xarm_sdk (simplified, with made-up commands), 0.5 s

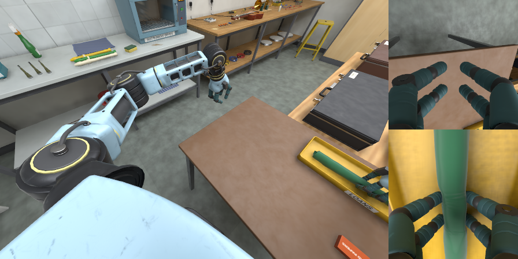R 603 -439 24, 16 -5 -99, -94 29 -17, 24, tips 19 -19 130, 19 21 131, -19 21 132, -19 -18 131. L 618 223 151, 33 -11 -94, 89 -29 35, 16, tips 19 16 131, 19 -16 131, -19 -16 131, -19 16 131. Base. Camera 117 41 553, 51 35 -79, 56 -83 0
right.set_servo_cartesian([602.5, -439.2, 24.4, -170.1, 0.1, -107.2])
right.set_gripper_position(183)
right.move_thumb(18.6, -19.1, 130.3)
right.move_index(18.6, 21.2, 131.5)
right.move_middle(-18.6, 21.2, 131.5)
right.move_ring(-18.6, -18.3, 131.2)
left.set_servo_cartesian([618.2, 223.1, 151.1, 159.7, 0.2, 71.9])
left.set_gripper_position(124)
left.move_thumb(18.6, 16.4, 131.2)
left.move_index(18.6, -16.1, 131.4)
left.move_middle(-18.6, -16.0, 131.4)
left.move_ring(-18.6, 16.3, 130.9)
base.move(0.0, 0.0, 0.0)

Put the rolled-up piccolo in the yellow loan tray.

right.set_servo_cartesian([601.4, -438.9, 25.0, -170.0, 0.4, -107.6])
right.set_gripper_position(344)
right.move_thumb(18.5, -30.6, 130.5)
right.move_index(18.6, 30.3, 131.1)
right.move_middle(-18.6, 31.2, 131.5)
right.move_ring(-18.6, -30.2, 131.0)
left.set_servo_cartesian([618.3, 223.2, 150.9, 159.7, 0.2, 71.9])
left.set_gripper_position(122)
left.move_thumb(18.6, 17.1, 131.1)
left.move_index(18.6, -15.7, 131.5)
left.move_middle(-18.6, -16.7, 131.5)
left.move_ring(-18.6, 16.8, 131.2)
